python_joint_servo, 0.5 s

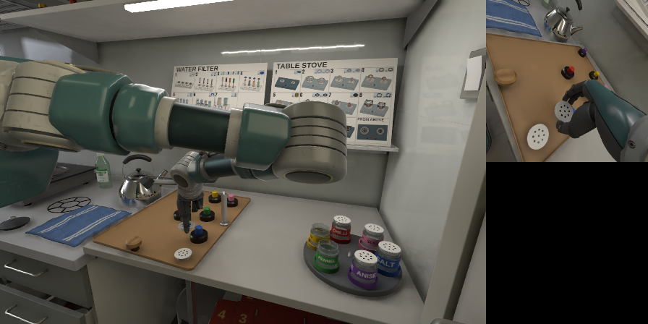R joints 67 74 -101 136 33 -44 50, 377 -149 938, -1 1 -100, 84 54 0, 43, tips 15 17 124, 24 75 125, 6 75 125, -10 41 58, -22 41 53. Torso joints 786. Base. Camera -174 -502 1303, 92 29 -27, 31 -95 0
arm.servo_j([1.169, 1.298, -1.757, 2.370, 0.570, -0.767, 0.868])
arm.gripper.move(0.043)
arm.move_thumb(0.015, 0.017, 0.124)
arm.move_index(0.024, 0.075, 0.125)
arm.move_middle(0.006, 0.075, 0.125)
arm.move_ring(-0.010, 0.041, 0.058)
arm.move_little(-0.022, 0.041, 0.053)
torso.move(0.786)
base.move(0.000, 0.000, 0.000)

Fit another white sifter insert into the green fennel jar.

arm.servo_j([1.119, 1.396, -1.688, 2.390, 0.467, -0.915, 1.185])
arm.gripper.move(0.028)
arm.move_thumb(0.015, 0.023, 0.123)
arm.move_index(0.023, 0.072, 0.124)
arm.move_middle(0.006, 0.071, 0.124)
arm.move_ring(-0.010, 0.042, 0.058)
arm.move_little(-0.021, 0.040, 0.053)
